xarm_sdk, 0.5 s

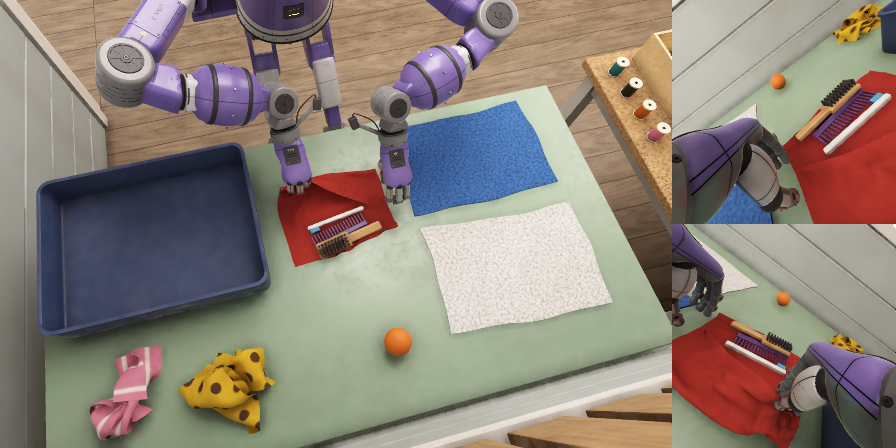R 462 -83 73, -3 1 -100, 100 -1 -3, 0, tips 15 42 125, 22 51 126, 4 49 126, -13 47 121. L 517 116 49, 0 0 -100, -100 1 0, 35, tips 15 -22 124, 21 -72 126, 4 -72 125, -12 -72 121. Base. Camera 955 -135 1040, -36 10 -93, 25 97 1
right.set_servo_cartesian([462.0, -82.7, 73.0, -178.5, -0.4, 89.6])
right.set_gripper_position(0)
right.move_thumb(14.6, 42.3, 125.4)
right.move_index(21.9, 50.5, 125.7)
right.move_middle(4.3, 49.0, 126.5)
right.move_ring(-12.6, 46.8, 121.4)
left.set_servo_cartesian([517.4, 116.1, 49.2, 179.8, -0.1, -90.6])
left.set_gripper_position(309)
left.move_thumb(15.0, -21.8, 124.3)
left.move_index(21.2, -71.5, 125.6)
left.move_middle(4.3, -71.9, 125.2)
left.move_ring(-12.5, -72.2, 121.4)
base.move(0.0, 0.0, 0.0)

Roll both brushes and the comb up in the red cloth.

right.set_servo_cartesian([425.3, -90.5, 91.8, -173.0, -0.1, 89.6])
right.move_thumb(20.1, 81.3, 105.1)
right.move_index(18.1, 26.5, 113.7)
right.move_middle(5.7, 36.5, 119.2)
right.move_ring(-12.5, 47.0, 121.1)
left.set_servo_cartesian([506.4, 109.9, 58.1, 179.8, -0.1, -90.7])
left.move_thumb(15.0, -21.6, 124.6)
left.move_index(21.6, -70.7, 125.9)
left.move_middle(4.1, -71.6, 125.2)
left.move_ring(-12.6, -72.5, 121.7)
base.move(0.2, 0.0, 0.0)
